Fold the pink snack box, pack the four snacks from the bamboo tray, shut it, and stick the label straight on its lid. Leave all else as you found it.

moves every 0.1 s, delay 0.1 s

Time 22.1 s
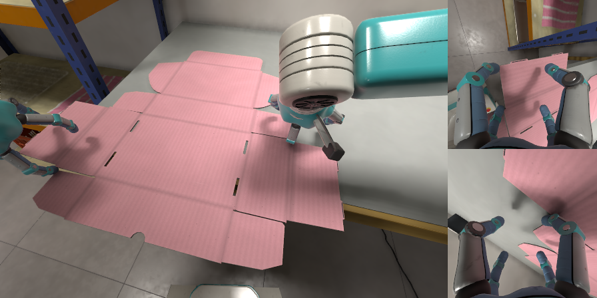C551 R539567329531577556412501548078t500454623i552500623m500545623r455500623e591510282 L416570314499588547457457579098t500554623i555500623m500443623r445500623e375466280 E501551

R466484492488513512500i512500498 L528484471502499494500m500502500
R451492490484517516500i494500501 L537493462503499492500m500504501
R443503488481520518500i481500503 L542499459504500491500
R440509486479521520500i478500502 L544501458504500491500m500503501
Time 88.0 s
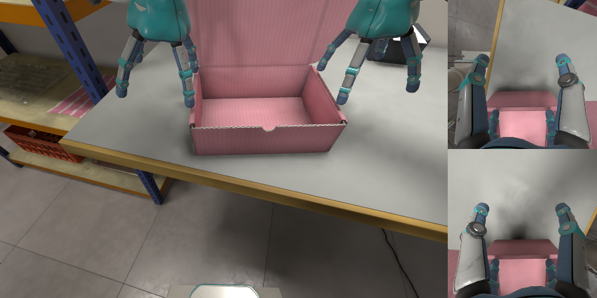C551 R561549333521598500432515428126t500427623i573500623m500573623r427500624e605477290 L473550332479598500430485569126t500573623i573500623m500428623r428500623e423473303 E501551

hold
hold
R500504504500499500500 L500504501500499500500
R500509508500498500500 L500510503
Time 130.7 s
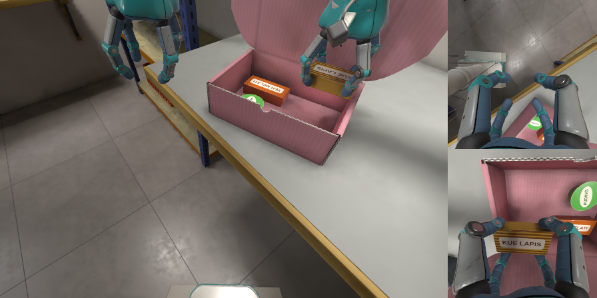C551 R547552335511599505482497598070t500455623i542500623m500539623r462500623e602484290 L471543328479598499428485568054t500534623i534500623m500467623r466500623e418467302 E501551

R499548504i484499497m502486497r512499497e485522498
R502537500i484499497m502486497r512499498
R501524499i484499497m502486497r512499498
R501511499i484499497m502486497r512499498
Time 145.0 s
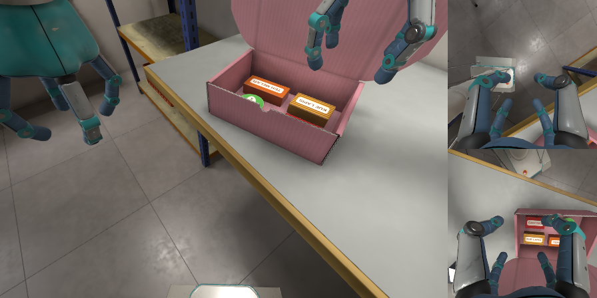C551 R540527310505600494482507598082t500453623i548500623m500548623r452500623e605477290 L456543297479598499428485568054t500534623i534500623m500467623r466500623e400464297 E501551

R506448466e511464497
R505448466e509456497
R505452468
R503469479
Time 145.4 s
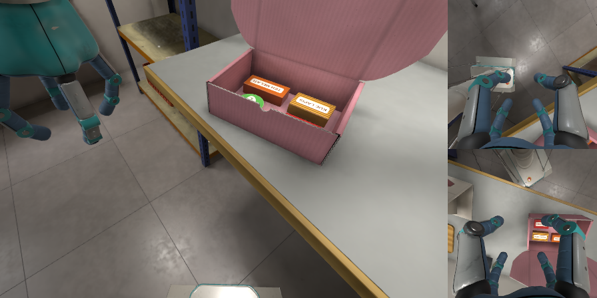C551 R542505295506600494482507598082t500453623i548500623m500548623r452500623e610463288 L456542297479598499428485568054t500534623i534500623m500467623r466500623e400465297 E501551

hold
hold
hold
hold
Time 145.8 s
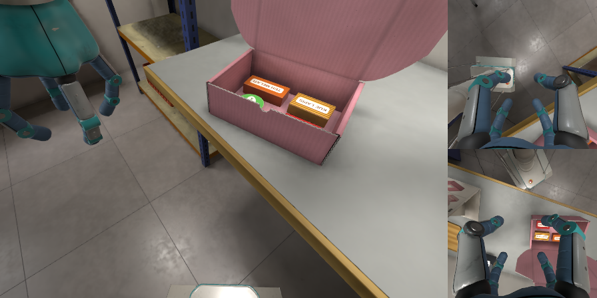C551 R543500292505600493482508598082t500453623i548500623m500548623r452500623e611457287 L456543297479598499428485568054t500534623i534500623m500467623r466500623e400464297 E501551

B500500506
B500500516
B500500530
L499498498 B500501542
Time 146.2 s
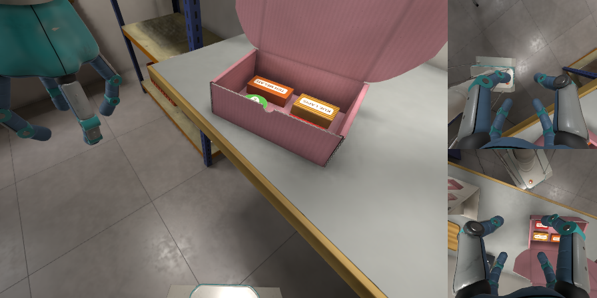C551 R543500292505600493482508598082t500453623i548500623m500548623r452500623e612458286 L456543297479598499428485568054t500534623i534500623m500467623r466500623e400464298 E501551

R499498499 B500502552
L499499500 B500504560
R499499501500499500500 B500505568
B500507573
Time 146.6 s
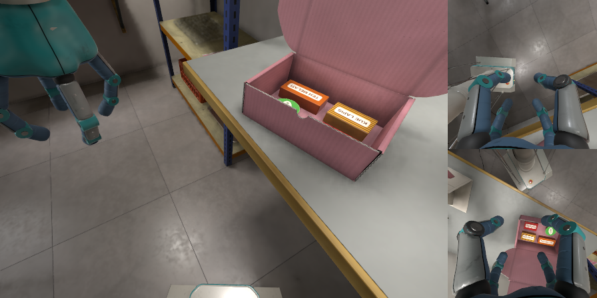C551 R543500292505600493482508598082t500453623i548500623m500548623r452500623e613458285 L456542297479598499428485568054t500534623i534500623m500467623r466500623e401464300 E501551

L500499499 B500510575
L499499500 B500512575
B499515573
B498517569
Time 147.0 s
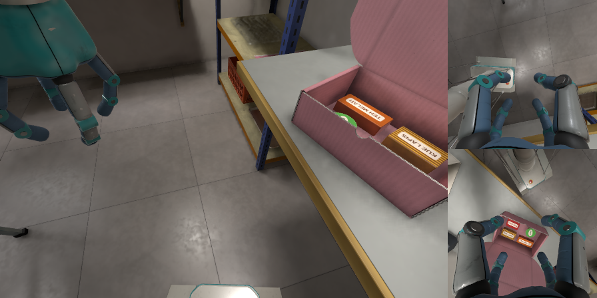C551 R542500292506600493481508598082t500453623i548500623m500548623r452500623e613458284 L455542297479598499428485568054t500534623i534500623m500467623r466500623e401464300 E501551

R500499499 B498520564
B498523559
B497525552
B496527542
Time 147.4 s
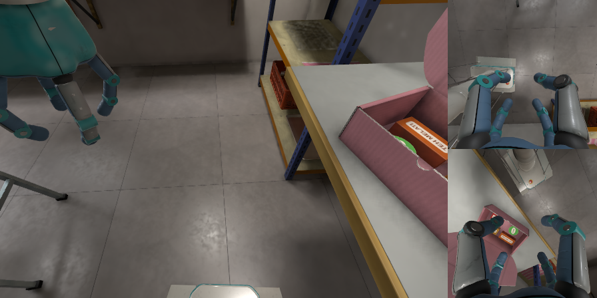C551 R542500292506600493481508598082t500453623i548500623m500548623r452500623e612458285 L455542297479598499428485568054t500534623i534500623m500467623r466500623e401464299 E501551

B496529535
B496531529
B497532518
R501499499 L501499500 B501533511
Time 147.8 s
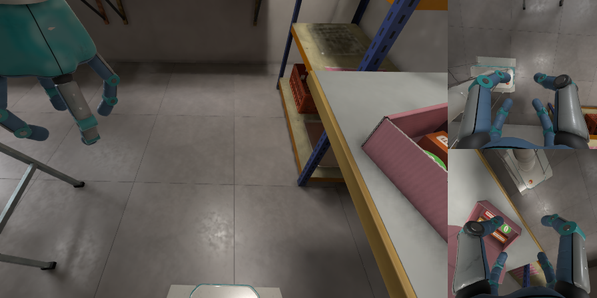C551 R542500292506600493481508598082t500453623i548500623m500548623r452500623e611458287 L456542297479598499428485568054t500534623i534500623m500467623r466500623e399464297 E501551

B512533505
B526534488
B539533479
R502500504500501500500 B549532478
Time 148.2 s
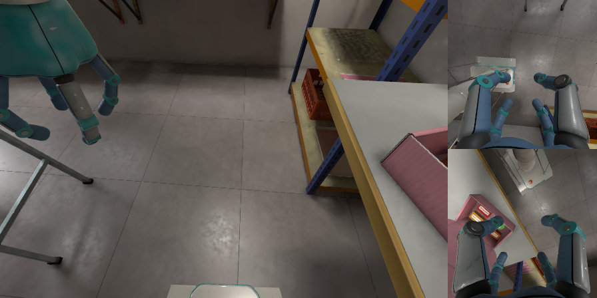C550 R542500292506600494481507598082t500453623i548500623m500548623r452500623e611458286 L456542298479598499428485568054t500534623i534500623m500467623r466500623e400464296 E501551

B557531478
B562530478
B563529478
B561528477
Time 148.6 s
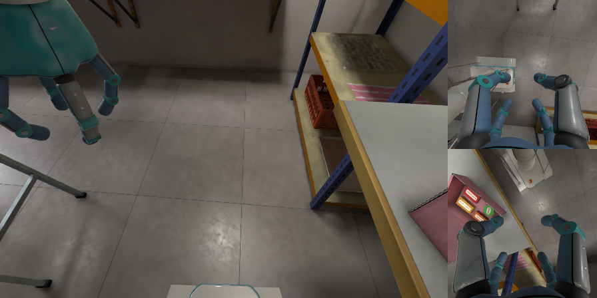C551 R542500292506600494482507598082t500453623i548500623m500548623r452500623e611457285 L456542298479598499428485568054t500534623i534500623m500467623r466500623e399464294 E501551

B555527477
L500498497 B546526477
R500498496500500500500 B534526477
B521526476
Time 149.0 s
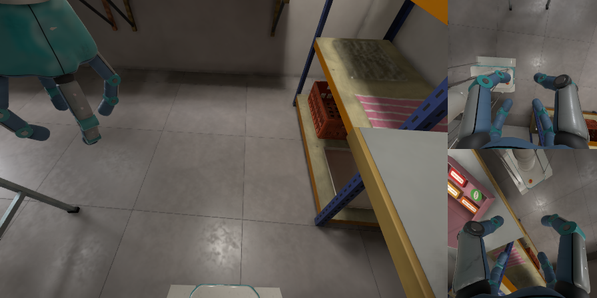C551 R542500292506600493482508598082t500453623i548500623m500548623r452500623e611457285 L456543297479598499428485568054t500534623i534500623m500467623r466500623e399464295 E501551

B509526475
B503526470
B501524478
B501523480
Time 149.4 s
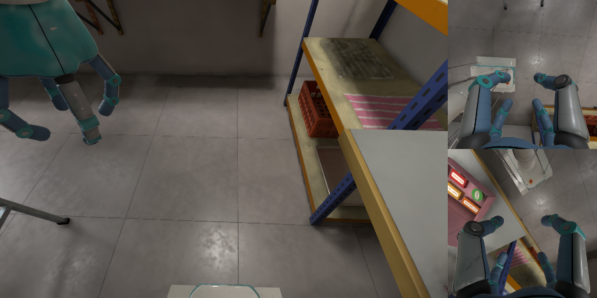C551 R543500292505600494482507598082t500453623i548500623m500548623r452500623e610457288 L456542297479598499428485568054t500534623i534500623m500467623r466500623e399464297 E501551

B500522470
R501499499 B500521463
R502499498 L502498498 B500520461
L500499500 B500518453
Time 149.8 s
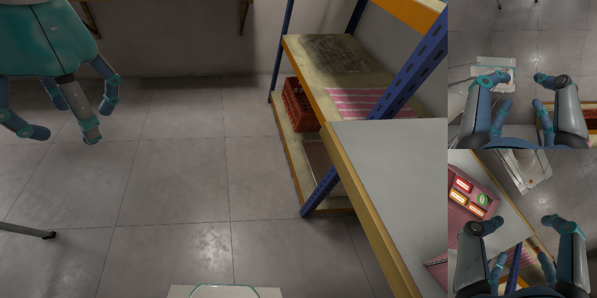C551 R543500292506600493482507598082t500453623i548500623m500548623r452500623e610458289 L456542298479598499428485568054t500534623i534500623m500467623r466500623e398464296 E501551

R500499500 B500517444
B500516439
L501499500 B499514434
R500499500 B499511429
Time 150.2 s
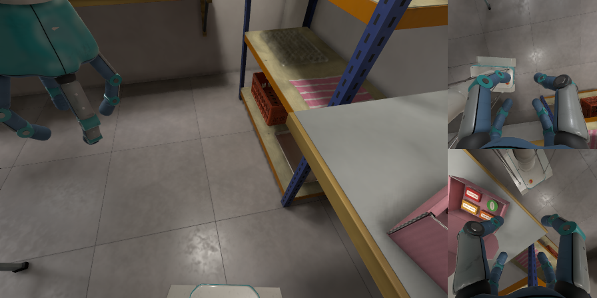C551 R543500292506600493482508598082t500453623i548500623m500548623r452500623e609458291 L456542298479598499428485568054t500534623i534500623m500467623r466500623e398464295 E501551

B499509426
R501499500 B499506422
B499504419
B499501418
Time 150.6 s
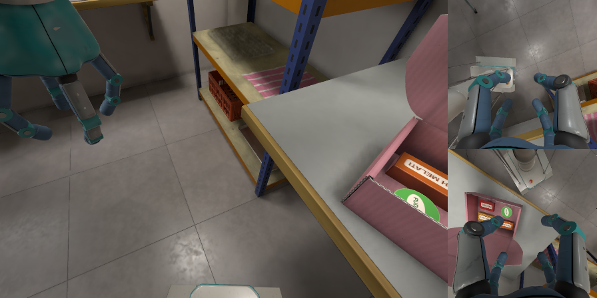C551 R543500292506600493482507598082t500453623i548500623m500548623r452500623e609458291 L456543298479598499428485568054t500534623i534500623m500467623r466500623e398465294 E501551

B500498417
L501499500 B501495417
B501493417
B501490417
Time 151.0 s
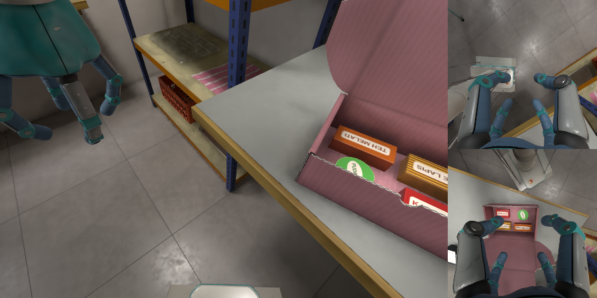C551 R543500292506600493482507598082t500453623i548500623m500548623r452500623e609458291 L456543298479598499428485568054t500534623i534500623m500467623r466500623e398465294 E501551

B501487421
B501485426
B501482431
B501480435
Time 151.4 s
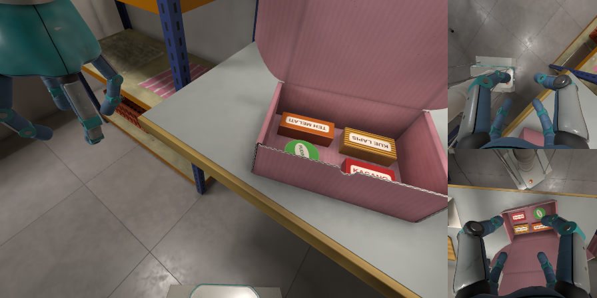C551 R543500292506600493482507598082t500453623i548500623m500548623r452500623e610458291 L456543298479598499428485568054t500534623i534500623m500467623r466500623e398465294 E501551

B501477443
B500475449
R500499500 B499473453
B499471457
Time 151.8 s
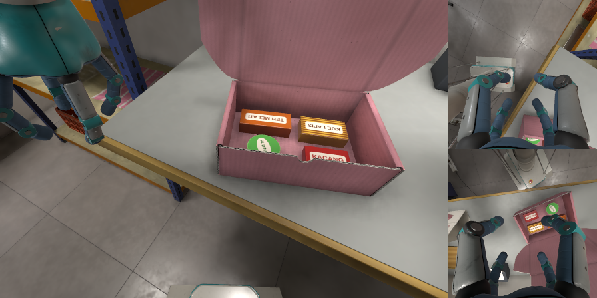C551 R543500292506600493482507598082t500453623i548500623m500548623r452500623e610458289 L456543298479598499428485568054t500534623i534500623m500467623r466500623e399465296 E501551

B499469460
B499467471
B498466479
R499498499 B497465487
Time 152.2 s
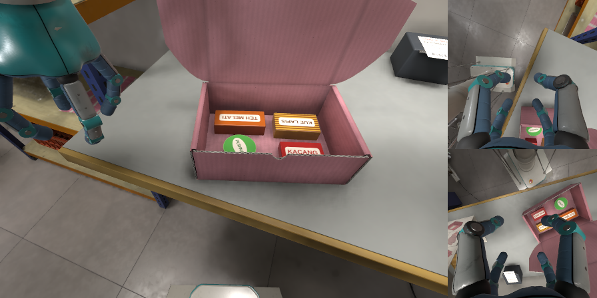C551 R543500292506600493482508598082t500453623i548500623m500548623r452500623e611458288 L456543298479598499428485568054t500534623i534500623m500467623r466500623e399465296 E501551

L499498497 B497464490
hold
hold
hold
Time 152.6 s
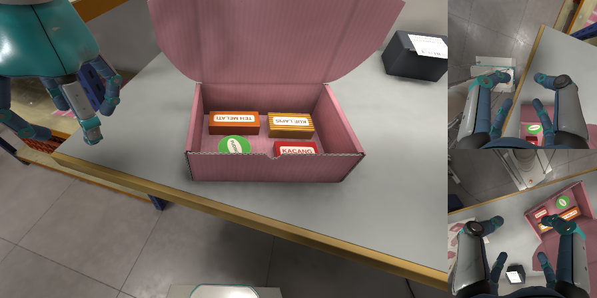C551 R543500292506600493482507598082t500453623i548500623m500548623r452500623e611457287 L456542297479598499428485568054t500534623i534500623m500467623r466500623e400464297 E501551

hold
R500499499
hold
hold
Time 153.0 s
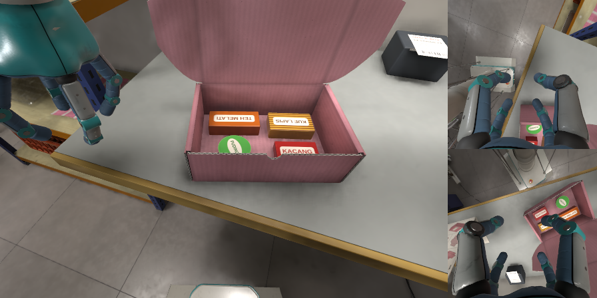C551 R543500292506600493482508598082t500453623i548500623m500548623r452500623e611458287 L456543297479598499428485568054t500534623i534500623m500467623r466500623e400464297 E501551

R512513510499493511500t500497500i502500500m500502500r498500500 L509499509500500487500 B500500500
R524527520499487522500 L517500519500501474500
R531534526499484527500t500498500 L521501524500501468500
R533532523499484528500 L523500523501502468500
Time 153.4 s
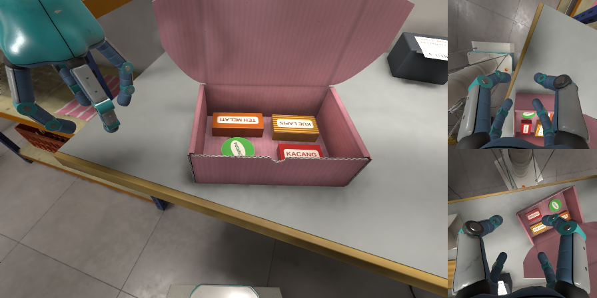C551 R549508297486599491469504595085t500451623i549500623m500549623r451500623e621464280 L462543303503600499428503569054t500534623i534500623m500467623r466500623e394466293 E501551

R532531521500484527500 L523499521501502468500
R530533525500484527500 L521501523501501468500
R529535528500483527500 L520502525500500468500
R528534527500483526500 L518502523501500470500
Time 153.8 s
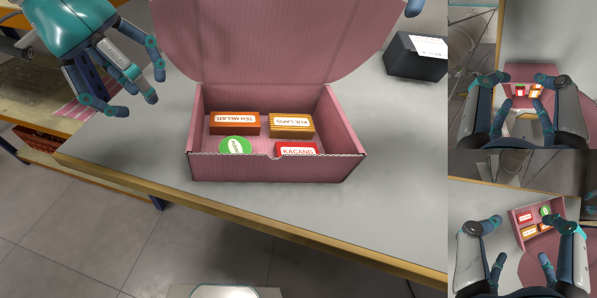C551 R562522308451585482449488585086t500450623i549500623m500549623r451500623e635477264 L472544313548588499438535570054t500534623i534500623m500467623r466500623e383475287 E501551

R526531524500484524500 L511500514501500481500
R524529522500485523500 L503499504501500493500
R517521517500490517500
R508509508500495508500
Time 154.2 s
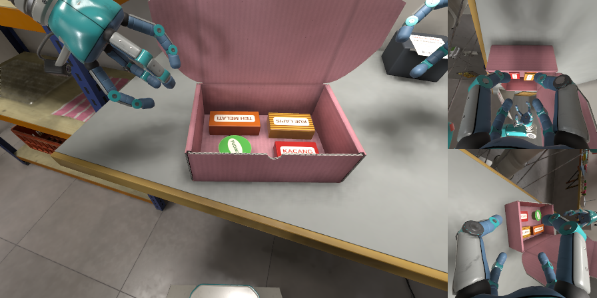C551 R572535318430564468439469573086t500450623i549500623m500549623r451500623e630491265 L476544318567574500447547571054t500534623i534500623m500467623r466500623e381484283 E501551

R501500501 L499498498
hold
R500499499
hold
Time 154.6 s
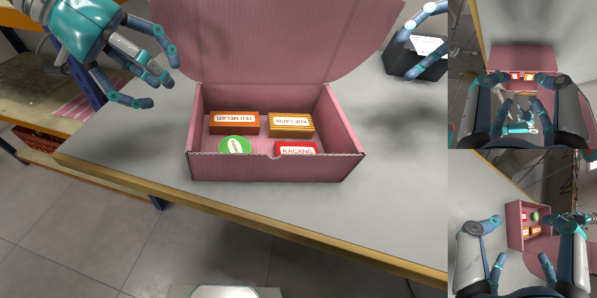C551 R573536319428561466438467571086t500450623i549500623m500549623r451500623e627494267 L476544318567574500447547571054t500534623i534500623m500467623r466500623e381484283 E501551

hold
hold
R501499500 L500499499
hold
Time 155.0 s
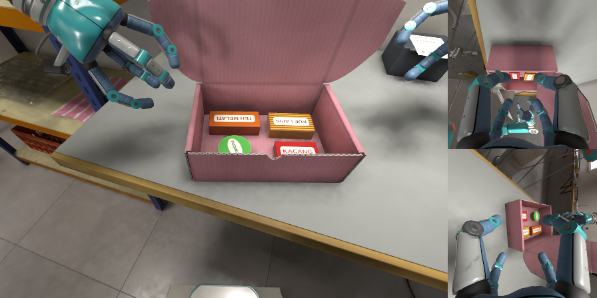C551 R573536319429561466438467571086t500450623i549500623m500549623r451500623e627494267 L476544318567574500447547571054t500534623i534500623m500467623r466500623e381484282 E501551

hold
hold
hold
R499498499e503489502
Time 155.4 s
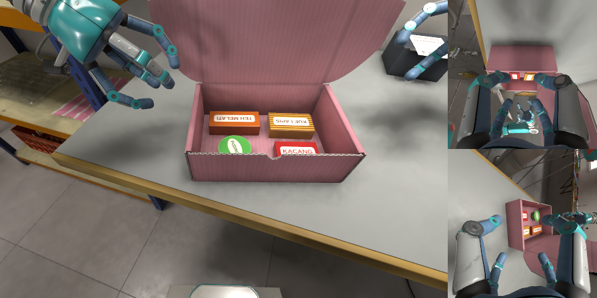C551 R573537320429561466438467571086t500450623i549500623m500549623r451500623e627494267 L476544318567574500447547571054t500534623i534500623m500467623r466500623e381484282 E501551

Re505481504
Re505478504
Re503480505
R501499499e502481505
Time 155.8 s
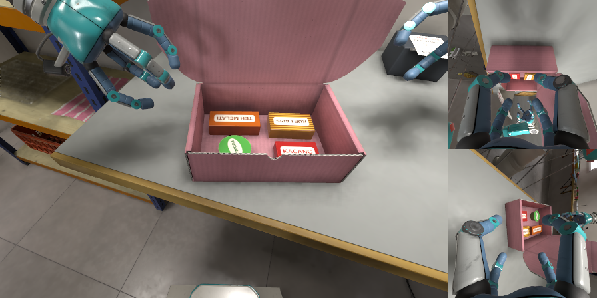C551 R573536320429561466438467571086t500450623i549500623m500549623r451500623e628488269 L476544318567574500447547571054t500534623i534500623m500467623r466500623e381484282 E501551

Re501481505
Re500481505
Re499482505
Re498482506
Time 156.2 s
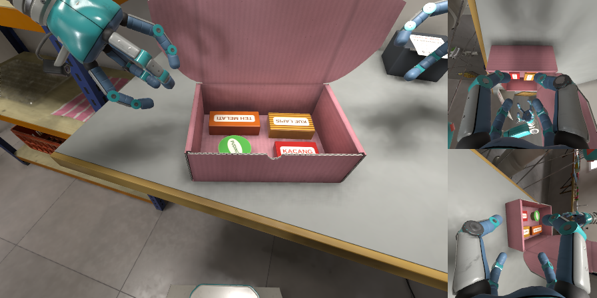C551 R573537320429561466438467571086t500450623i549500623m500549623r451500623e629480271 L476544318567574500447547571054t500534623i534500623m500467623r466500623e381484282 E501551

Re497483506
hold
hold
hold
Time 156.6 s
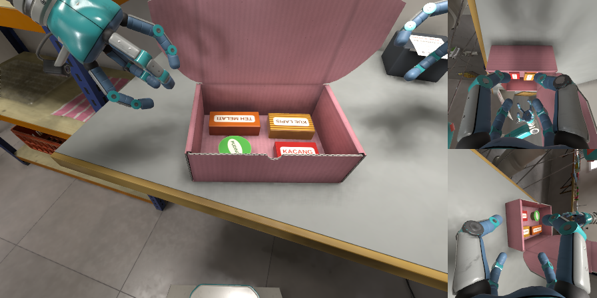C551 R573537320429561466438467571086t500450623i549500623m500549623r451500623e628473273 L476544318567574500447547571054t500534623i534500623m500467623r466500623e381484282 E501551

hold
R505496522505509503500e501510497 L516502503e513502510
R511493544510518507500e500521496 L531506507e526507518
R515493553512522509500e497527496 L533509508500501500500e528510518
